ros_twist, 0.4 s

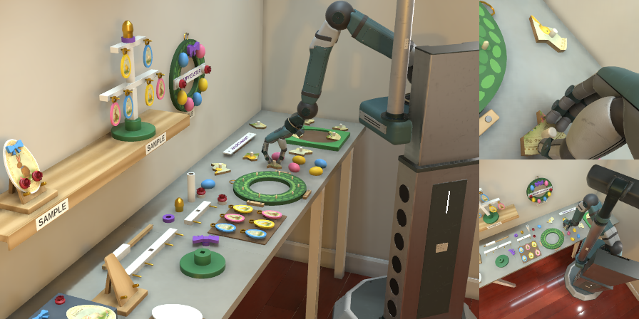R 332 425 28, 0 0 -100, 57 82 0, 18, tips 15 30 124, 23 63 125, 7 63 126. Base. Camera -1917 1357 1046, 87 -31 -39, -33 -94 1

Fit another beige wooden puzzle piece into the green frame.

twist: {linear: {x: -0.001, y: -0.001, z: -0.005}, angular: {x: 0.00, y: 0.00, z: 0.00}}
gripper: {position: 0.003}
thumb: {thumb_x: 0.000, thumb_y: 0.011, thumb_z: 0.000}
index: {index_x: 0.000, index_y: -0.015, index_z: 0.000}
middle: {middle_x: 0.000, middle_y: -0.020, middle_z: -0.001}
cmd_vel: {linear: {x: 0.000, y: 0.000}, angular: {z: 0.000}}
